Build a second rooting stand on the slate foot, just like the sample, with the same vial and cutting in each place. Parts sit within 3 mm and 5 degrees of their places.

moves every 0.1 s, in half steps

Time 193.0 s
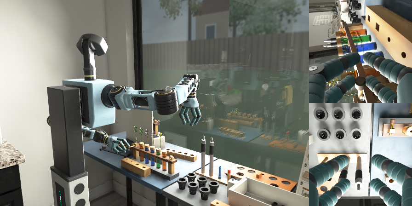C511 R544584562500600500429499570028t518477631i519522631m481522631r481478631e510545495 L451641616587525457482597519002t519511629i519492629m481486631r481514631e333598644

L515504516
L514500515
hold
hold
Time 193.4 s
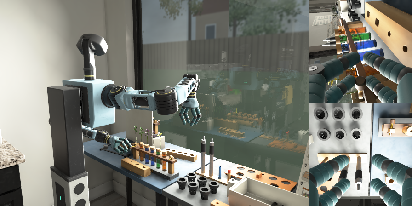C511 R544584562500600500429499570028t518477631i519522631m481522631r481478631e510545495 L454641618586525456482597519002t519511629i519492629m481486631r481514631e335599645

hold
hold
L507500512
L518500522
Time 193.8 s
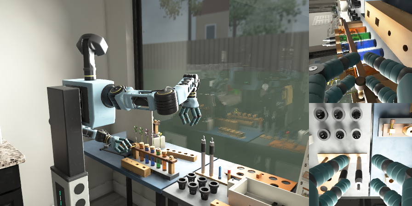C511 R544584562500600500429499570028t518477631i519522631m481522631r481478631e510545495 L454641618586525456482597519002t519511629i519492629m481486631r481514631e335599645

L521502522
L515502516
hold
hold
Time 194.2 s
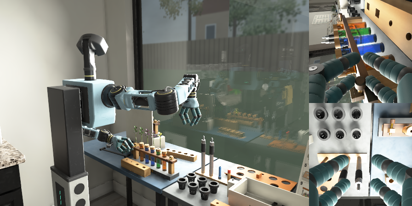C511 R544584562500600500429499570028t518477631i519522631m481522631r481478631e510545495 L457642622586525456482597519002t519511629i519492629m481486631r481514631e338600647

L498500501
hold
hold
hold
hold
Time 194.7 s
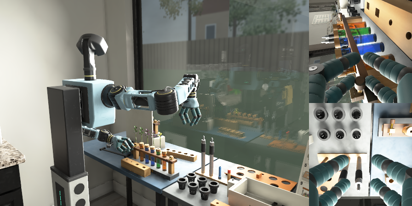C511 R544584562500600500429499570028t518477631i519522631m481522631r481478631e510545495 L457642622586525456482597519002t519511629i519492629m481486631r481514631e338600647

Lt500501500i500499500m500506497r500495498
Lt500506501i500493502m500500499r500501499
Lt500511501i500487502m500494499r500507500
Lt500511501i500486502m500492500r500509500
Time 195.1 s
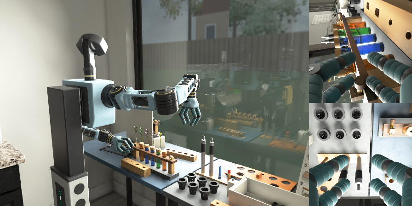C511 R544584562500600500429499570028t518477631i519522631m481522631r481478631e510545495 L457642622586525456482597519018t519518630i519484630m481483631r481517631e338600647

Lt500507501m500492500
Lm500495500
Li500498500m500498500
hold
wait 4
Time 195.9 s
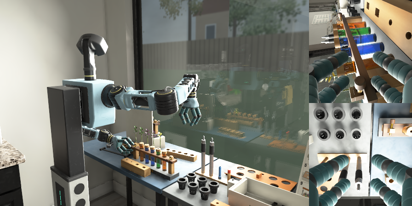C511 R544584562500600500429499570028t518477631i519522631m481522631r481478631e510545495 L457642622586525456482597519030t519523631i519477631m481477631r481523631e338600647

L482500483
R495498503t500501500i500498500m500499500r500501500 L464498473
R485496517i500499500m500500501 L450496489
R469494536m500500501 L444492519
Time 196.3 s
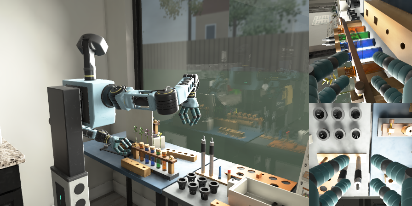C511 R544584563500600500429499571026t518478631i519521631m481522631r481478631e510545495 L452641619586525456482596519030t519523631i519477631m481477631r481523631e335598645

R446504568i500501500m500501500 L438490551
R427516594500498500500m500500499e530466547 L432488569
R416526610e537458562 L428486577
R409530617500498500500e540452579 L426484578
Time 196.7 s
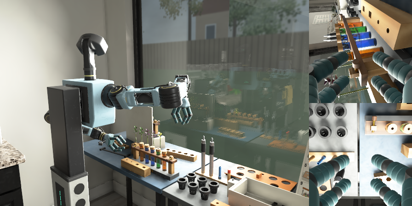C511 R533587577500600500428500570027t518478631i519522631m481522631r481479631e515540502 L442640630586525456482596519030t519523631i519477631m481477631r481523631e327591646

R406532617e540452589 L426484578
R406534617 L428484577
R406534617503498501500 L433486571
R407534618 L443488562e478470500
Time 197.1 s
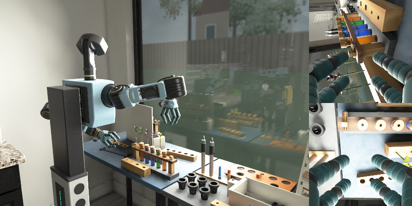C511 R521592594501600499428501570027t518478631i519522631m481522631r481479631e521533518 L432637640586525456482596519030t519523631i519477631m481477631r481523631e321584647

R405534619 L462492541
R405536619503498501500e509478641 L479496523
R405536619e498482643
R408534620e488490645
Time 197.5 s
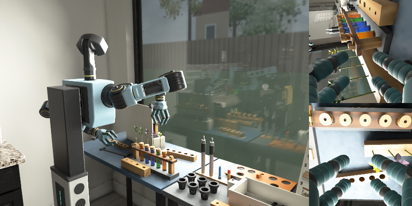C511 R504598615501600499428501569027t518478631i519522631m481522631r481479631e523529540 L427637646586525456482597519030t519523631i519477631m481477631r481523631e319581647

R408534620504498502500e476500645
R407534618
R407534618
R407534618503498501500
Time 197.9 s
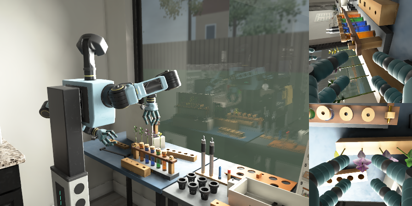C511 R492603632500600499427501568027t518478631i519522631m481522631r481479631e519529563 L427637646586525456482597519030t519523631i519477631m481477631r481523631e319581647

R407534618e433526630
R409534614e425530621
R423536599504498500500e428530600
R439534576
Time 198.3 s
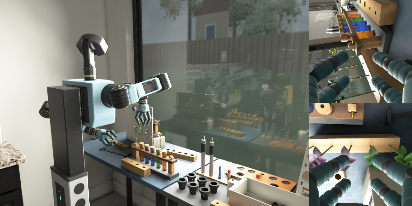C511 R476609652500600498426501568027t518478631i519522631m481522631r481479631e508534583 L427637646586524456482597519030t519523631i519477631m481477631r481523631e319581647

R462526545
hold
hold
hold
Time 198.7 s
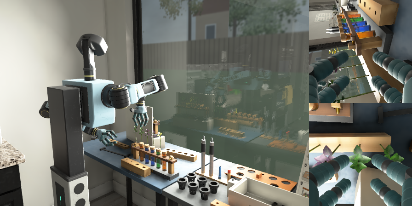C511 R473612656500600500426500567027t518478631i519522631m481522631r481479631e503537589 L427637646586525456482597519030t519523631i519477631m481477631r481523631e319581647

hold
hold
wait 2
R502498496 L501500494
hold
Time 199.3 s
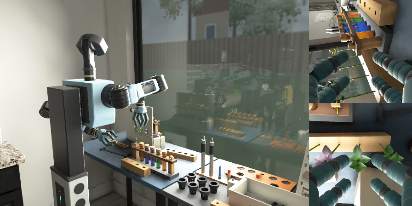C511 R473612657500600500426500567027t518478631i519522631m481522631r481479631e503537589 L427637646586524456482597519030t519523631i519477631m481477631r481523631e319581647

hold
L501500497
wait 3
R502512496
R503528498500498500500
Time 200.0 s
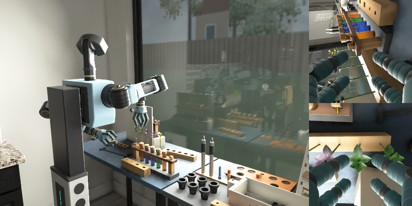C511 R473612656500600500426500567027t518478631i519522631m481522631r481479631e503537589 L427637646586524456482597519030t519523631i519477631m481477631r481523631e320582647

R503544498
R502554499
R501554497
R501548497
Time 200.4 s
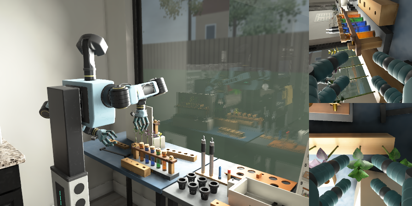C511 R474619657500600500426500567027t518478631i519522631m481522631r481479631e502541590 L427637646586525456482597519030t519523631i519477631m481477631r481523631e320582647

R500530496
hold
hold
Rt500505500i500495500m500496501r500505500
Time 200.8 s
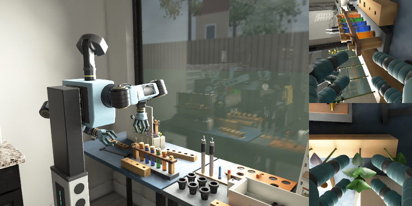C511 R474624657500600500425500567027t518478631i519522631m481522631r481479631e502543590 L427637646586525456482597519030t519523631i519477631m481477631r481523631e320582647

R501500497
Rt500505500i500495500m500496500r500505500
Rt500505500i500495500m500495500r500505500
Rt500505500i500495500m500494500r500505500
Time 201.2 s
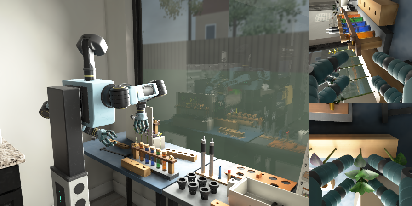C511 R474624657500600500426500567015t518485631i519516631m481517631r481484631e502543590 L427637646586524456482597519030t519523631i519477631m481477631r481523631e320582647

Rt500505500i500495500r500505500
Rt500505500i500495500m500495500r500505500
Rt500500499i500495500m500500499r500500499
Rt500503498i500495498m500494498r500505498
